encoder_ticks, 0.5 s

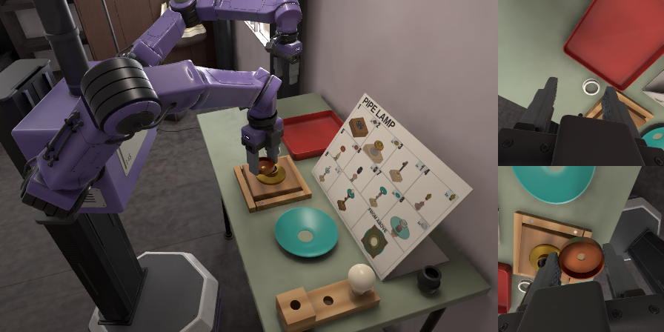R joints 140 10 47 98 -17 -76 122, 462 -29 963, 0 0 -100, -71 -70 0, 55. L joints 134 58 49 87 76 109 -151, 529 390 992, 0 0 -100, 69 -73 0, 59. Torso joints 671. Base. Camera 491 -720 1545, -7 76 -65, 100 5 -5
3645,2159,2585,3159,1856,1185,3434,55,3577,2712,2603,3038,2918,3288,328,59,671,0,0,2048

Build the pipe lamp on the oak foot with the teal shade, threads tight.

3637,1954,2611,2839,2072,991,3660,45,3578,2710,2603,3037,2918,3290,327,59,669,0,0,2048
